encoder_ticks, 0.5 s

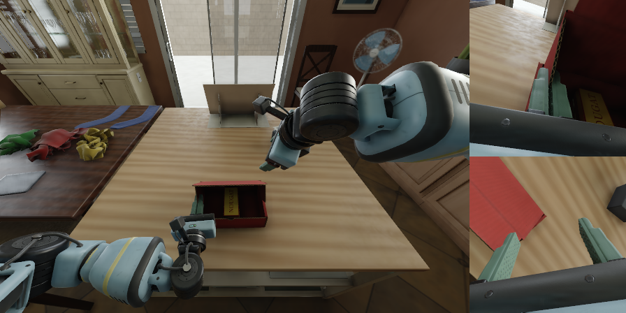R joints 128 37 -85 120 71 -81 16, 518 -94 286, 52 17 -84, 81 -41 42, 75. L joints 79 33 -100 122 -38 -99 100, 491 118 112, 99 7 -10, 7 -100 4, 2. Torso joints 389. Base. Head 0 42. Camera 204 0 559, 74 0 -67, 0 -100 0
3500,2469,1075,3409,2861,1122,2235,75,2948,2419,909,3442,1618,923,3186,2,389,0,0,2048,2049,2526

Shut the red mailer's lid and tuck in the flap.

3535,2291,1048,3250,2980,1053,2056,75,2947,2419,908,3440,1622,924,3189,0,390,0,0,2048,2047,2526
